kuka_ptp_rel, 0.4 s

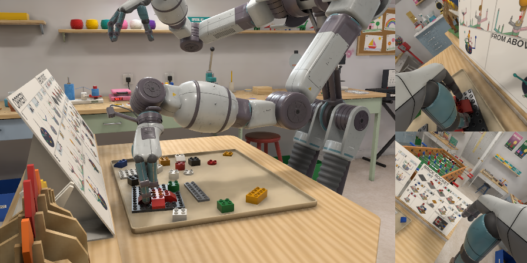R joints 66 57 -34 120 56 -94 43, 650 -300 428, 0 0 -100, 100 0 0, 119, tips 21 -14 152, 30 130 154, 6 130 155. L joints 46 1 -5 70 -34 -95 77, 804 287 39, 2 1 -100, -22 -98 -1, 22, tips 21 -28 153, 22 -87 155, 9 -55 86. Torso joints 543. Camera 1064 1140 390, -42 -88 -22, -90 43 -1

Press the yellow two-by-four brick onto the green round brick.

R: PTP_REL {A1 -0.06, A2 -0.07, A3 -0.10, A4 0.07, A5 -0.09, A6 -0.07, A7 0.09}
L: PTP_REL {A1 -4.07, A2 3.23, A3 -1.32, A4 10.79, A5 5.02, A6 -0.10, A7 -10.41}
L: GRIP(23.6)
L: SET_middle({middle_x 0.0, middle_y 0.2, middle_z 2.2})
